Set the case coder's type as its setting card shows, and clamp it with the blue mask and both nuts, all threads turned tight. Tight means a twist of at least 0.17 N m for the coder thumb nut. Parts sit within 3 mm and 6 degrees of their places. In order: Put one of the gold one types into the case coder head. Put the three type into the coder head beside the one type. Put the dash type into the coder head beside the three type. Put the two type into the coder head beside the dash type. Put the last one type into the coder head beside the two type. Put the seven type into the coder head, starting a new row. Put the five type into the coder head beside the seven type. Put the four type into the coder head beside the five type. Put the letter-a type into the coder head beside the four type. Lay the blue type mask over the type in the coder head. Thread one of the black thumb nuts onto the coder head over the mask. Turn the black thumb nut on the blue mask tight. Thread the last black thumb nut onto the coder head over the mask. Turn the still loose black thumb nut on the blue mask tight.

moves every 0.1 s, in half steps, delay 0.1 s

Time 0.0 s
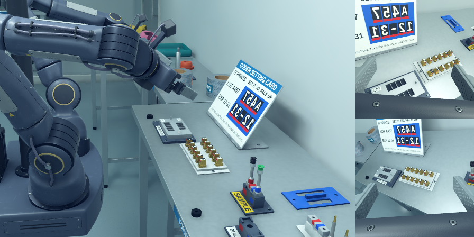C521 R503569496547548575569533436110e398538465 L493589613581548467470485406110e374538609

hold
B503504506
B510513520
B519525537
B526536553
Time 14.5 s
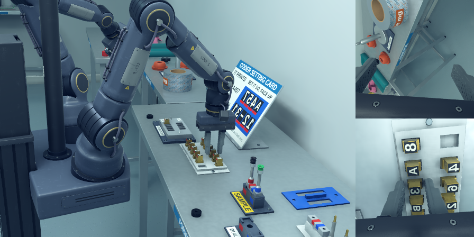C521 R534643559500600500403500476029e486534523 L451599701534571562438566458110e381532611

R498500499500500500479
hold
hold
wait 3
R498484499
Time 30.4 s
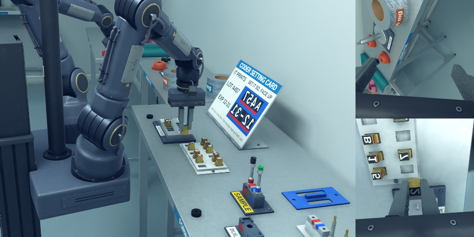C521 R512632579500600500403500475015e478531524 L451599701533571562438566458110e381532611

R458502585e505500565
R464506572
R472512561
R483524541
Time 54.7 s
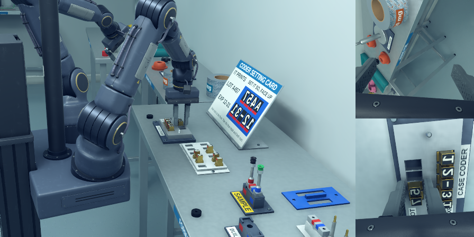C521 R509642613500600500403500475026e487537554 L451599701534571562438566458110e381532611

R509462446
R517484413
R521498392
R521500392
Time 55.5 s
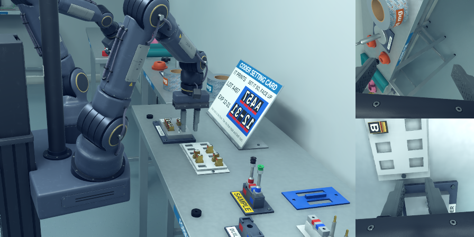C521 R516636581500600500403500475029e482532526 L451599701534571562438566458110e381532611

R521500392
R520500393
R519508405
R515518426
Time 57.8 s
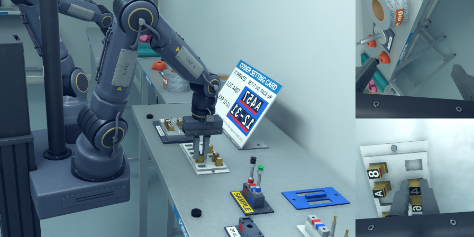C521 R523643548500600500403500475015e477532513 L451599701534571562438566458110e381532611

R497458501
R497444512
R492450531
R488466559
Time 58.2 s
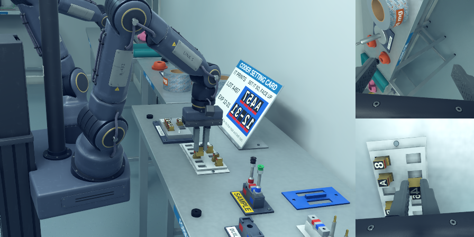C521 R523635550500600500403500475015e473532510 L451599701534571562438567458110e381532611

R482484586
R478496603
R477500607
R477500607e528500566
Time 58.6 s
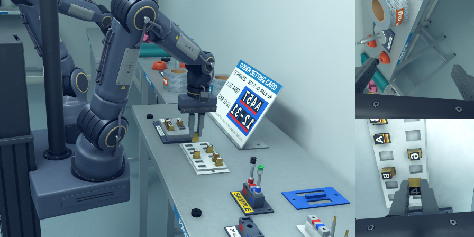C521 R519632568500600499403500475015e476532516 L451599701534571562438566458110e381532611

R477500604
R477500604
R477500604
R478500598
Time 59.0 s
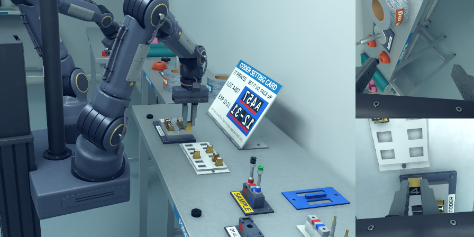C521 R514632590500600499403500475015e482532530 L451599701533571562438566458110e381532610

R479502589
R483512570
R487524549
R494526527
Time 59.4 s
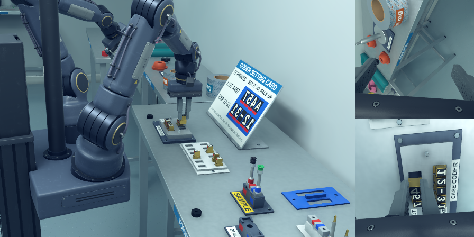C521 R510634607500600499403500475015e485535544 L451599701534571562438566458110e381532610

R498512511503500499500
hold
R498498496
hold
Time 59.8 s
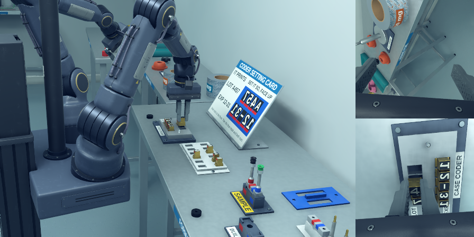C521 R510637610500600500403500475015e486536548 L451599701534571562438566458110e381532611

hold
R498500496
R498502496
R498504496
R498506499
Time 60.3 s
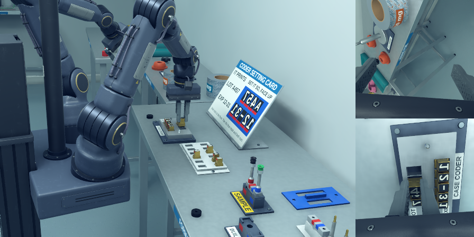C521 R510638610500600500403500475015e486536548 L451599701534571562438566458110e381532611

R498508499
R499508497
hold
hold
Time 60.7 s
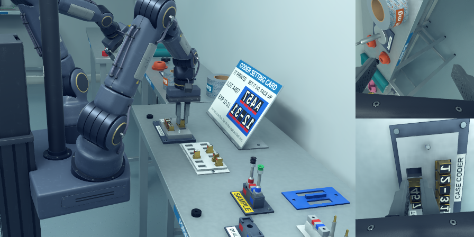C521 R510639610500600500403500475015e487536549 L451599701534571562438566458110e381532611

R498498499
hold
R498502499
R498508499
R498512499
R498510499
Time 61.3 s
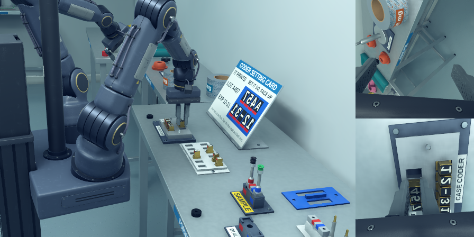C521 R510641610500600500403500475015e487536550 L451599701534571562438566458110e381532611

R499506497500500500511
hold
hold
hold
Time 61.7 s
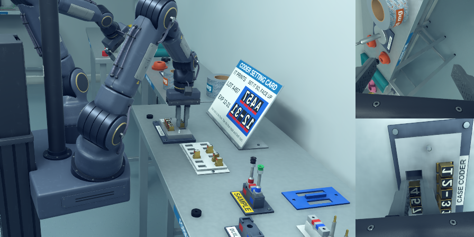C521 R510642610500600500403500475016e487537550 L451599701534571562438566458110e381532611

hold
hold
R501486496
R502462489
R511456469500500500503
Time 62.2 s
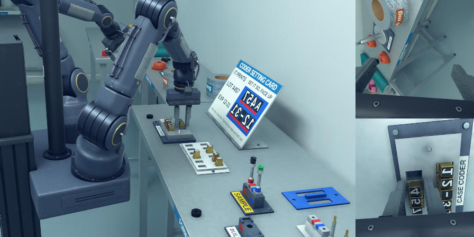C521 R510641609500600500403500475026e487537550 L451599701534571562438566458110e381532611

R525472437
R538492410
R542500400
R542500400
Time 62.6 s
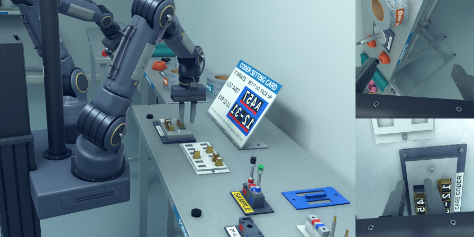C521 R514635601500600500403500475026e486534539 L451599701534571562438566458110e381532611

R543500399
R540500402
R540500402
R542500400
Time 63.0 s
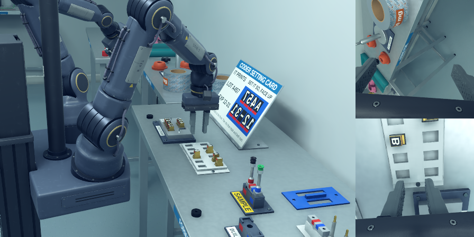C521 R524636578500600500403500475029e484533526 L451599701534571562438566458110e381532611

R542500400
R538504410
R530512429
R519524453
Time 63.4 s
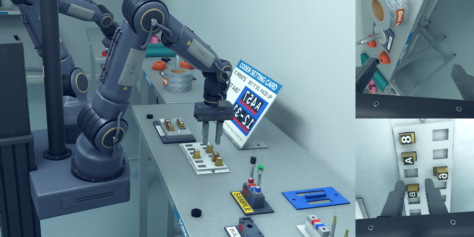C521 R532636560500600500403500475029e482533518 L451599701534571562438566458110e381532611

R508538477
R502536494
R500518500
hold
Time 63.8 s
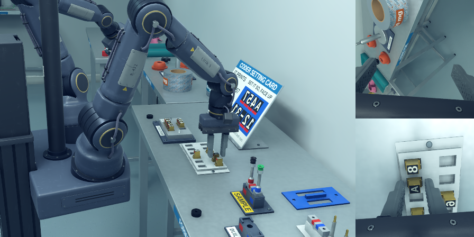C521 R536642551500600500403500475029e485534518 L451599701534571562438566458110e381532611

hold
hold
hold
R498498499500500500479
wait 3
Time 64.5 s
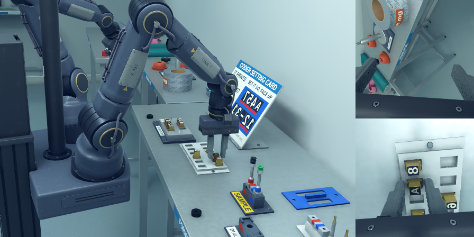C521 R536643551500600500403500475029e485534519 L451599701534571562438566458110e381532611

hold
hold
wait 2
R497486501
R497460501
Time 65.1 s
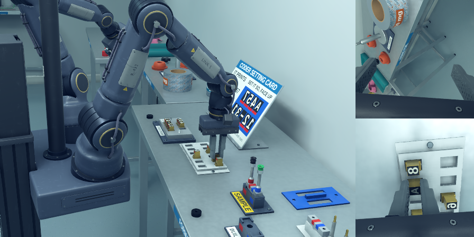C521 R536643551500600500403500475015e485534519 L451599701534571562438566458110e381532611

R495444508
R486446524
R475464548
R466484573
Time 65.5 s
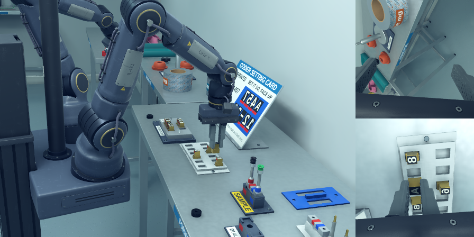C521 R534634554500600500403500475015e481533516 L451599701534571562438566458110e381532611

R458496590
R456502593e510498543
R455500595
R455500595
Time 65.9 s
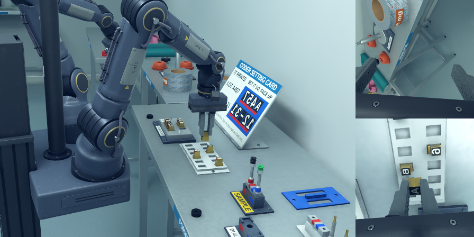C521 R526632571500600500403500475015e482533522 L451599701533571562438566458110e381532611

R453500596
R455500595
R459500588
R463504578
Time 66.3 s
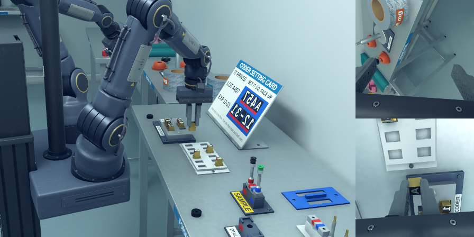C521 R517633591500600499403500476015e484533533 L451599701533571562438566458110e381533610

R472512561
R480524544
R491526525
R496514509
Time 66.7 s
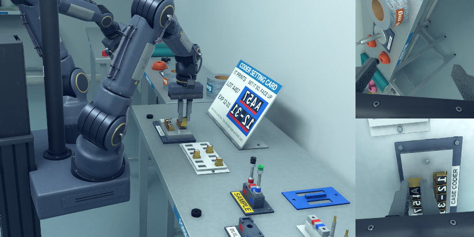C521 R511635604500600499403500475015e486535543 L451599701534571562438566458110e381532611

hold
hold
hold
hold
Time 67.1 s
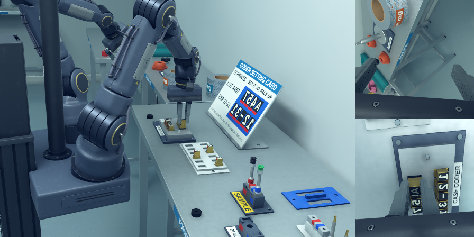C521 R511637606500600500403500475015e486535545 L451599701534571562438566458110e381532611

R499498497
R498498496
hold
R499498497
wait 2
R498500499
R500502500
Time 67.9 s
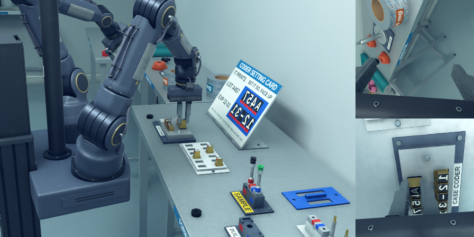C521 R511637605500600500403500475015e486535545 L451599701534571562438566458110e381532611

R500504500
R499506497
R499508497
R498508499
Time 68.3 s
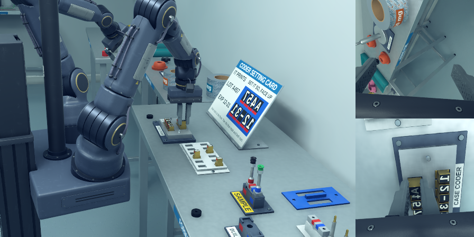C521 R511639605500600500403500475015e487535545 L451599701534571562438566458110e381532611

R498504499
hold
hold
R499506497
R498512499
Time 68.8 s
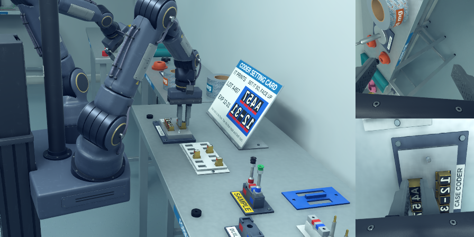C521 R511640606500600500403500475015e487536546 L451599701534571562438566458110e381532611

R498514499
R498508499500500500511
R499502497
hold
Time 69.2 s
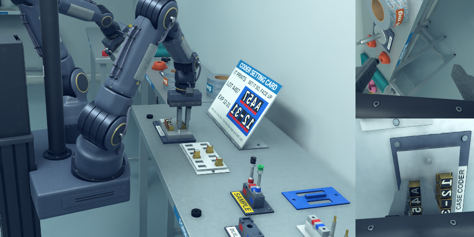C521 R511642606500600500403500475015e488536547 L451599701534571562438566458110e381532611

hold
R498496499
R498482499
R501466496501502498540
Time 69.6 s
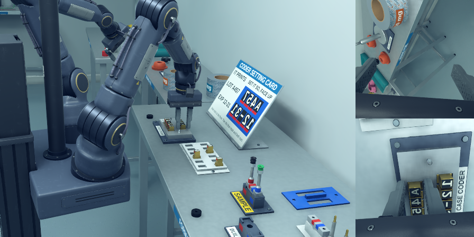C521 R511642605500600500403500475026e488536547 L451599701534571562438566458110e381533611

R515458481501516498540
R531458460500534500540
R550470439500552500500
R565480423500566500500
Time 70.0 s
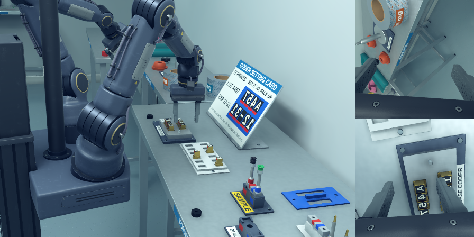C521 R514634602500600500401500487069e486534542 L451599701534571562438566458110e381532611

R572488416500574500500
R569488416500574500500
R568488418500572500500
R569486416500572500500
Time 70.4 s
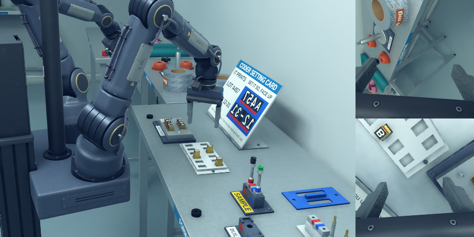C521 R528631586500600500407500537080e485533533 L451599701534571562438566458110e381533611

R569488416500572500500
R571488417500574500500
R570492419500572500500e512504503
R571496417498572499500
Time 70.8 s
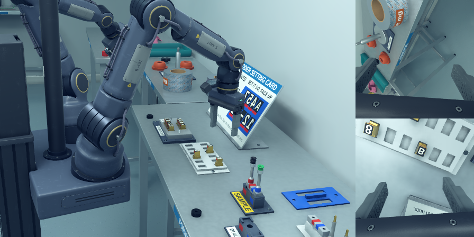C521 R544629568500600501439499579080e486534529 L451599701534571562438566458110e381533611

R570500415498574499500
R568502418500572500500
R571506417500572500500
R572508416500574500500
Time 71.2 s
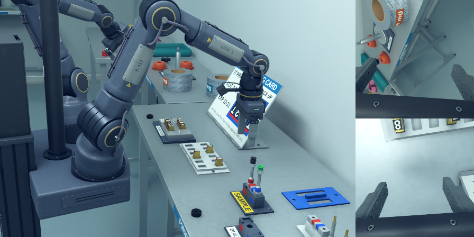C521 R557629553500600500481500598080e491536531 L451599701534571562438566458110e381532611

R568510418498572499500
R569510416498572499500
R571510417499572497500
R568510418501572498500
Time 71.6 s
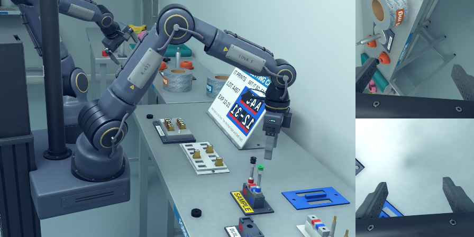C521 R574631534500600500540500592080e502543533 L451599701534571562438566458110e381532611

R568508418500572500500
R568508418500572500500
R570510419498572499500
R564512425499566497500
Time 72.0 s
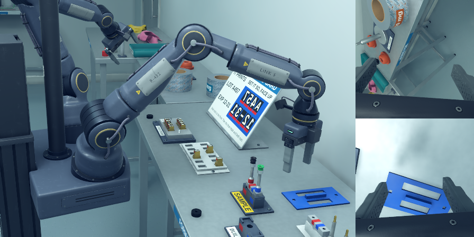C521 R589633517499600500581500559080e515554532 L452599701534571562438567458110e381532610

R548520445499548497500
R530526462501528498500
R514520483500512500500
hold
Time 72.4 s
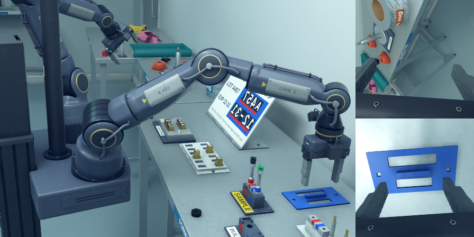C521 R600638505500600500597500526080e526568526 L452599701534571562438566458110e381532610

hold
hold
hold
hold
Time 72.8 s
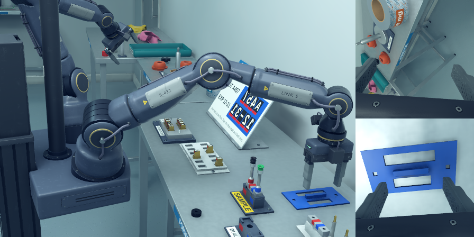C521 R601639504500600500597500524080e527570526 L452599701534571562438566458110e381532610

R496496502
hold
hold
hold
R490514508501498498500
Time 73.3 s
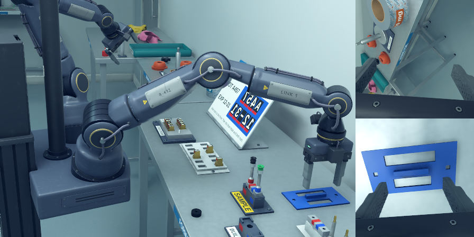C521 R601638504500600500597500525080e526569526 L452599701533571562438566458110e381532610

R484532513501496498500
R487542513
R494540506
R497526501
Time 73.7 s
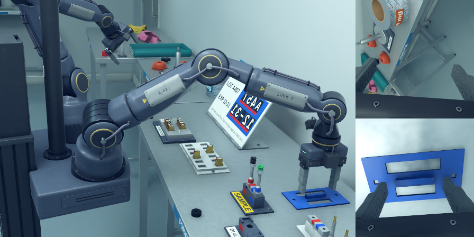C521 R599644506500600501597499526080e525568528 L451599701533571562438566458110e381532610

hold
hold
hold
R497498501500500500470
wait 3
